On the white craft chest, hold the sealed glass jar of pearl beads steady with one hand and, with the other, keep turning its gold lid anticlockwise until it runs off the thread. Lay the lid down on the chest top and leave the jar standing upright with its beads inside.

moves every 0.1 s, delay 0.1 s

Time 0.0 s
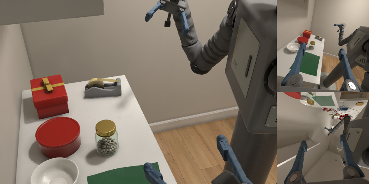C535 R523594478481515403593533486124e569660530 L521597335470518594593485533124e585652298

hold
R498501497502501499500 L498501503
R494503492505502497500 L495503508499499500500
R487507483510504494500 L490507519498497500500
R480511474515506492500 L484511529497496500500
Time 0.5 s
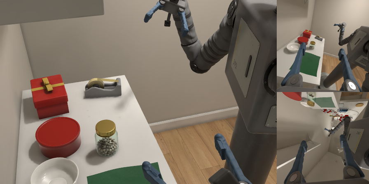C535 R521595475479521404594531486124e568659532 L519598338468519593593485534124e584653299

R474514466518507491500e471474520 L480516538496495501500
R471516461519508490500e462469518 L478520541496495501500
R470518459519508490500e455465515 L478523543496494501500
R470518459519509490500e451461511 L478526542497494501500
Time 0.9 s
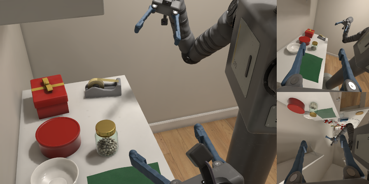C535 R511601462476544414596523485124e555648539 L511604351463523590591488540124e582658305

R470519460519509490500e446458504 L478528541496494501500
R470519461519509490500e443456496 L479530540496494500500
R470520461519508490500e442456487 L480532539496494500500
R471521461519508490462e442456479 L480534538496494501471
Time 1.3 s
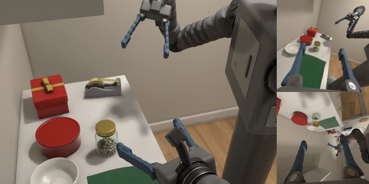C535 R501608448476566429597514480124e536633538 L504615366457527586588490547124e583663313

R471522460519508490500e444457471 L480535537496495501500
R471523461520509490500e448458465 L481537536496495501500
R472524461520508490500e452455464 L482539535496494500500
R473525462520508490500e457452463 L483540533496494500500
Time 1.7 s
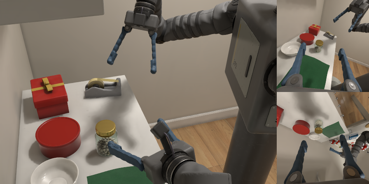C535 R491616434480584449596507474103e517618527 L497627379452530582585493552103e586668322

R473527463519508490500e462450462 L483541532496494500500
R473528464519508490500e467454456 L483542531496494501500e514511531
R474530466519508490500e471456451 L483543529496494501500e515510531
R476531467520508490500 L484544527495494501500e515509531
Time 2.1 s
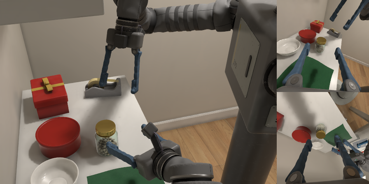C535 R482626422488595473594502466086e505601512 L490641390446533578581496558095e591672332

R479529471519508491500 L486541523495495500500
R483526475517507491500e485470448 L488536519496495500500
R487521482514506493500e491475458 L491528513497496500500
R491515489510504495500 L494520509498497500500
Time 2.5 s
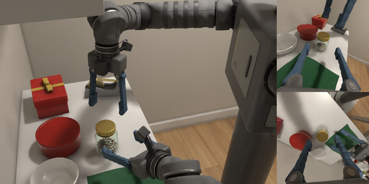C535 R475635413498600495591500458086e499591494 L486654397442536573578499563095e595674341

R495508494506503498500 L497512505498498500500
R498503497
hold
hold
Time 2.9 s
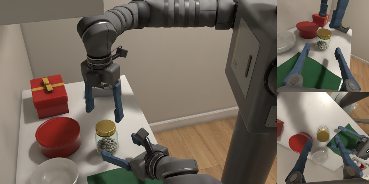C535 R474637411500600500590500456086e498588489 L485657398441537571577500564095e596674343

hold
R500501500500510500500 L496502504
R500501500500522500500e500501500 L491505509
R500500500500538500500e500502499 L484509517
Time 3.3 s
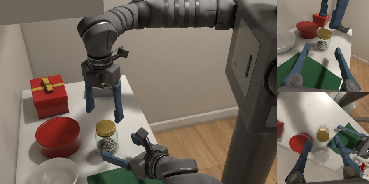C535 R474637411500600500584500446086e498589489 L484658399441538571577500564095e595674343

R500500500500550500500e500500500 L480513524
R500500500500557500500e500502500 L477515528
R500500500499560500500e500501500 L477515528
R500500500499561500500e500499501 L479513525
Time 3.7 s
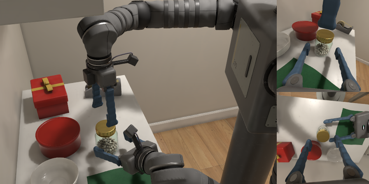C535 R474637411500600500535500406086e498589489 L476663408441538571577500564095e589676350

R500500500500561500500 L483511521
R500500500500561500500e500500499 L487508515
R500500499500561500500e500501499 L492505510500500500460
R500499500500561500500e500498500 L496503504
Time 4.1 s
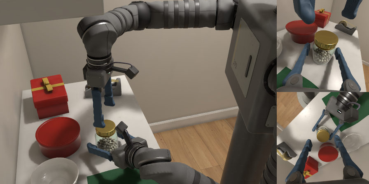C535 R474637411500600500463500407086e498590489 L471666414441537571577500564095e584676355

R500499500500561500500e500500500
R500500500500561500500e500500500
R500500500500561500500e500498500 L500500500
R500500500500561500500e500499500
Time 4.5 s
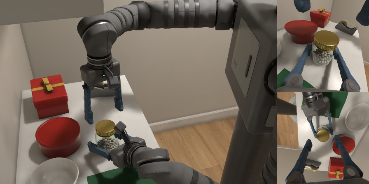C535 R474637411500600500410500457086e498589489 L471666415441537571577500564068e584676355

R500500500500560500500e500499500
R500500500500551500500
R500502500500539500500
R500509499500524500500
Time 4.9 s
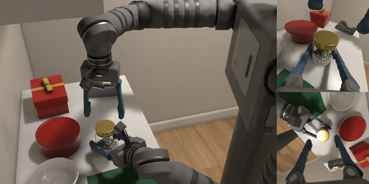C535 R474637411500600500402500519086e498590489 L471666415441537571577500564068e584676355

R499517499
R499520499
R499518499
R500512500
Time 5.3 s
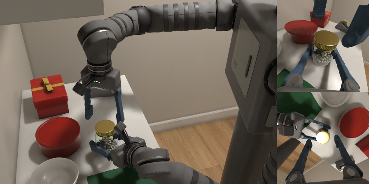C535 R474643411500600500404500529086e499595488 L471666415441537571577500564068e584676355

hold
hold
hold
R500504499500500500494
R500508499
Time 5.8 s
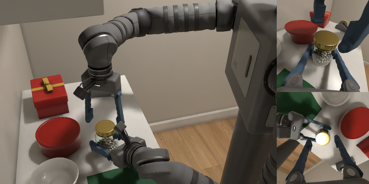C535 R474645411500600500404500529086e499596489 L471666415441537571577500564068e584676355

R500513500
R500514500
R500512500
R500508500500500500466
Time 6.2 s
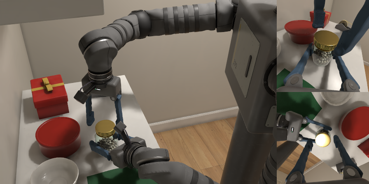C535 R474649411500600500404500529080e499599489 L471666415441537571577500564068e584676355

R499504500500499500500
R500502500500498500500
R500502500500497500500
R500502500500494500500
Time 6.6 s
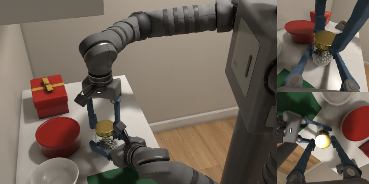C535 R474650411500600500404500528059e499599489 L471666415440538571577500564068e585677356

R500502500500487500500
R500502500500476500500
R500501500500458500500
R500501500500443500500
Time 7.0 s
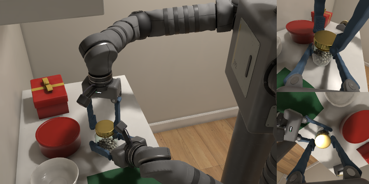C535 R474650410500600500401500512059e499597489 L470666414439538570575500566068e585677357

R500501500500434500500
R500501500500431500500
R500501500500431500500e499483502
R500501500500431500500e499484502
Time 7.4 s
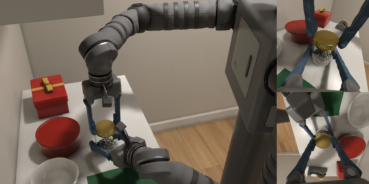C535 R474650410500600500421500439059e499590490 L471666414441538571577500564068e584676355

R500501500500432500500e500484501
R500501500500432500500e500483501 L500500501
R500501500500432500500e500483500
R500501500500431500500e500484500
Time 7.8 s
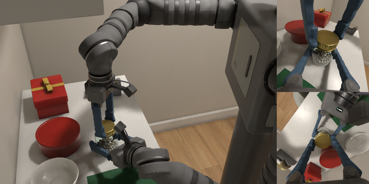C535 R474650411500600500491500400059e498584490 L471666414441538571577500564068e584676355

R500501500500431500500
R500501500500432500500
R500501500500432500500
R500501500500432500500
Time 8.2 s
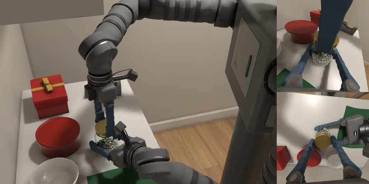C535 R474650411500600500567500426059e499578490 L471666414441538571577500564068e584676355

R500501499500431500500
R500501499500431501500
R500501499500431501500e501490498
R500501499500432500500e501492498
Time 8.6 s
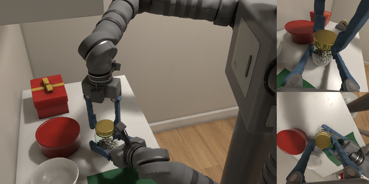C535 R474650411500600500600500500059e499573489 L471666414441538571577500564068e584676355

R500501499500432500500
R500501499500432500500
R500501499500431500500
R501501499500432500500
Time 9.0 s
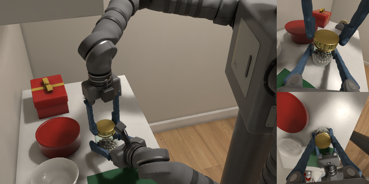C535 R474650411500600500568500574059e500569489 L471666414441538571577500564068e584676355

R501501499500437500500
R501501500500445500500
R500499500500456500500
R500496500500468500500
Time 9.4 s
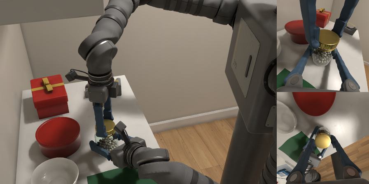C535 R474649411500600500501500600059e500566488 L471666414441538571577500564068e584676355

R500496500500481500500
hold
R500499500
hold
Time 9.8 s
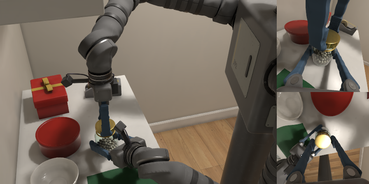C535 R474649411500600500478500598059e500565488 L471666415441538571577500564068e584676355

hold
R500493500
R500487501500501500500 L500500500500500500527
R500482507500505500500
R500482515500510500500
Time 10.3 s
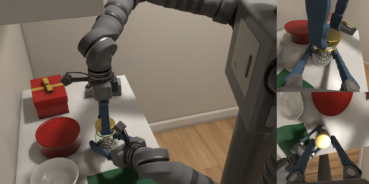C535 R474646411500600500479500598059e501563488 L471666415441538571577500564068e584676355

R500485528500515500500
R500490538500518500500
R500497546500521500500e508502543
R499505548500522499500 L500500499
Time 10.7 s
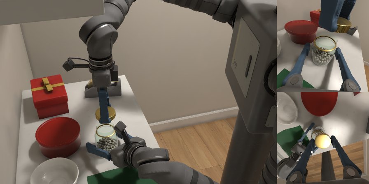C535 R474641421499600500497500600059e503561500 L471666415441538571577500564095e584676355

R500514545500522499500 L503498496500501499500
R499523541500522499500 L508495491499502499500
R500533533501522500500 L515489482498504499500
R500540526501522500500 L521484475498505498500e502496470
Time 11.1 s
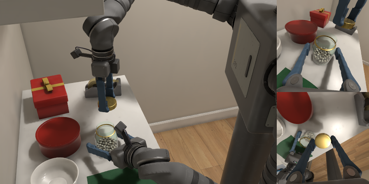C535 R473646436500600500524500597059e506566513 L472665413442538572578500563095e584676351

R500545516501521500500 L525479470497506498500e501494464
R500546510500521500500 L527475469497506498500
R499543505500520501500 L526472470497507498500
R500537502500519501500 L524470472497507498500
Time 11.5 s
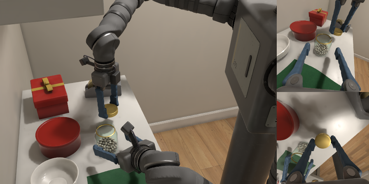C535 R473662442501600500548499587059e505576516 L481658402447542574582501558095e585674338

R500527501500515501500 L520471477497506498500
R500518500500510500500 L516474482497506498500
R500512500 L511480489498505498500
R500508500499502500527 L506487493
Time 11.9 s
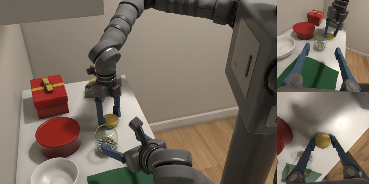C535 R473671442500600500563499578059e504581515 L488648395454546576586501552095e580669326

R500504500 L503493497
Le497500501
hold
hold
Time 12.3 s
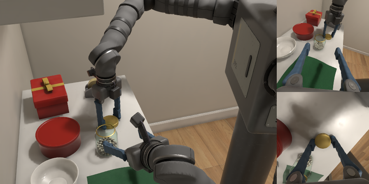C535 R473672442500600500563500577063e505582516 L489645393456547576587500550095e579669325

R500500500
hold
hold
hold
hold
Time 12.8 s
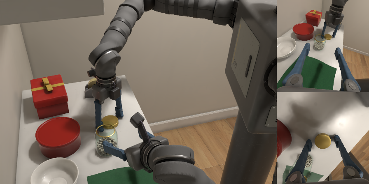C535 R473672442500600500563500577086e505582516 L489645394456547576587500550095e579669325

R500495500499500504500
R499488499498500508500
R498477499496500514500
R498468499494500519500
R497461499493500522500
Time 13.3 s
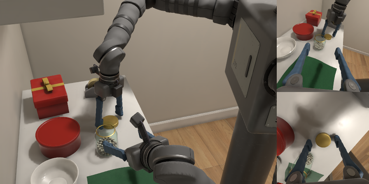C535 R473667442489599497563510577086e507578521 L489645393456547576587500550095e579669325

R498457499492500522500
R497455498492500522500
R497456499493500522500
R498460499493500521500
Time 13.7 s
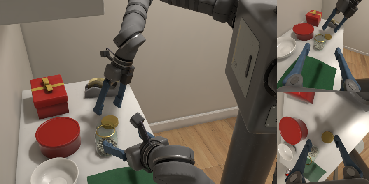C535 R472652442463592487557533575086e513572531 L489645394456547577587500550095e579669325

R498464499494500519500
R498473500495500514500
R499481499497500510500
hold
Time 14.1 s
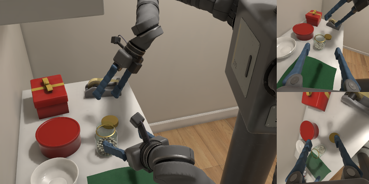C535 R471640442444581481548550572086e517570535 L489645394456547577587500550095e579669325

R500496500
hold
hold
hold
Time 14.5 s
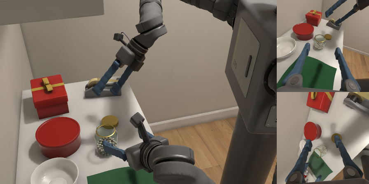C535 R471639442442579481546552572086e517569536 L489645394456547576587500550095e579669325

hold
hold
hold
hold
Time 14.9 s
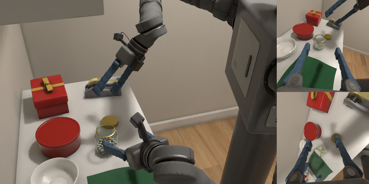C535 R471639442442579481547552572086e517569536 L489645394456547576587500550095e579669325

hold
hold
hold
hold
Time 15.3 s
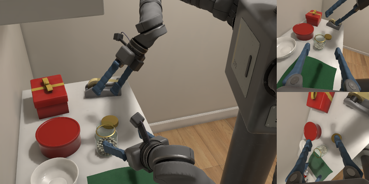C535 R471639442442579481547552572086e517569536 L489645394456547576587500550095e579669325

done
